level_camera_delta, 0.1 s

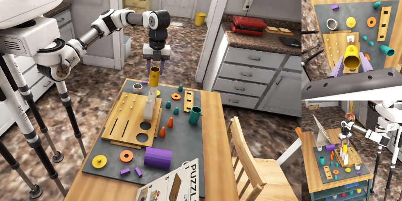R 48 439 705, 1 100 -1, 100 -1 0, 44. Base. Camera 672, 4 66 75, 100 -7 0

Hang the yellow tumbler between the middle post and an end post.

R498541504500501501490 B500500500
